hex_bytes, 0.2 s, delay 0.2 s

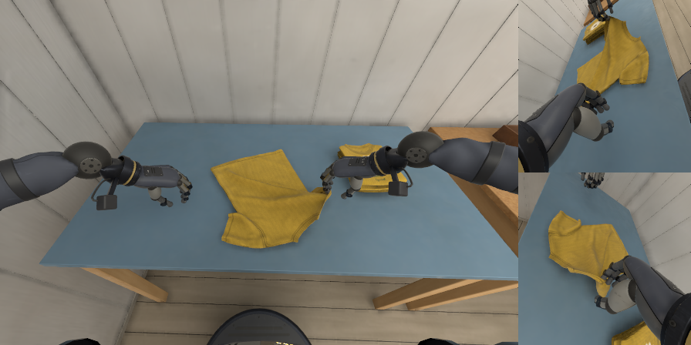R 223 452 332, 0 100 0, -87 0 50, 30, tips 15 24 125, 21 69 125, 4 70 125, -12 70 122, -28 72 109. L -235 460 307, 0 100 1, -89 0 -46, 22, tips 16 -29 123, 21 -65 125, 4 -68 125, -13 -69 121, -28 -71 109. Base. Head 0 48. Camera 575, 0 74 67, 100 0 0

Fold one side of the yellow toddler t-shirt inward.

800800800800800800AFA80080080080080080080080080080080080080080080092B6BB8AB7F87FE85EB78800800800800800800800800800800800800800800800800800800800800
